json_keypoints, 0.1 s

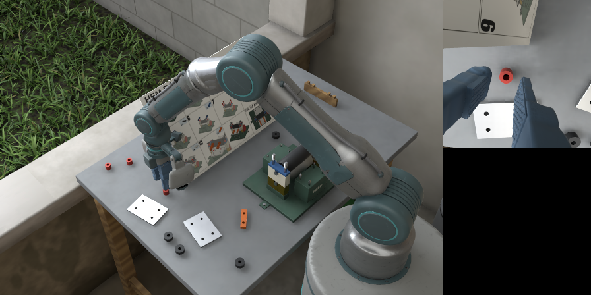R 585 217 55, -5 0 -100, -100 1 5, 30. Base. Camera -291 669 1189, 56 -42 -72, -62 -78 -3
{"arm": {"points": [592.0, 217.5, 175.2, 610.2, 216.6, 54.1, 560.6, 217.3, 56.8]}, "base": [0.0, 0.0, 0.000]}

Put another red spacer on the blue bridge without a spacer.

{"arm": {"points": [591.7, 217.3, 165.9, 609.9, 216.4, 44.8, 560.3, 217.2, 47.5]}, "base": [0.0, 0.1, 0.000]}
